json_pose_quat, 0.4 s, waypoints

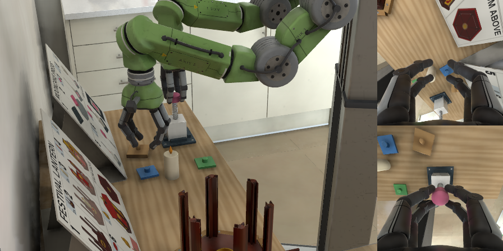R 393 -1 140, 0 0 -100, 43 -90 0, 17, tips 18 -17 147, 18 17 147, -18 17 147, -18 -17 147. L 404 285 151, 0 0 -100, 100 -8 0, 27, tips 18 21 146, 18 -22 146, -18 -21 146, -18 21 146. Base. Camera 108 1306 721, 16 -88 -45, -99 -17 -3
{"right": {"position": [0.393, -0.001, 0.140], "rotation": [0.000, -0.976, -0.219, -0.002], "gripper": 0.017, "thumb": [0.018, -0.017, 0.147], "index": [0.018, 0.017, 0.147], "middle": [-0.018, 0.017, 0.147], "ring": [-0.018, -0.017, 0.147]}, "left": {"position": [0.404, 0.285, 0.151], "rotation": [0.002, 0.734, 0.679, 0.000], "gripper": 0.027, "thumb": [0.018, 0.021, 0.146], "index": [0.018, -0.022, 0.146], "middle": [-0.018, -0.021, 0.146], "ring": [-0.018, 0.021, 0.146]}, "base": [0.000, 0.000, 0.000]}

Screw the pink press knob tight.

{"right": {"position": [0.392, -0.001, 0.138], "rotation": [0.000, -0.995, 0.095, -0.004], "gripper": 0.000, "thumb": [0.018, -0.004, 0.142], "index": [0.018, -0.001, 0.139], "middle": [-0.018, -0.002, 0.139], "ring": [-0.018, -0.001, 0.140]}, "left": {"rotation": [0.003, 0.734, 0.679, -0.002]}}
